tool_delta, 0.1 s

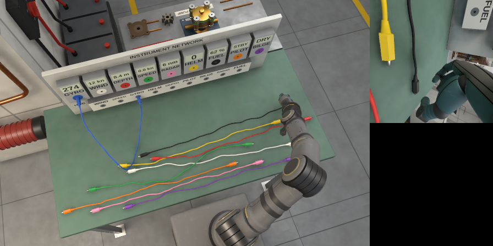R 430 1142 533, 66 70 28, -49 12 86, 21, tips 14 16 91, 13 63 92, 6 37 62. Base. Camera 1181, -1 93 37, 100 1 0

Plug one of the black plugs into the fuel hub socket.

R503500510503500503501t500500500i500500500m500500499 B500500500
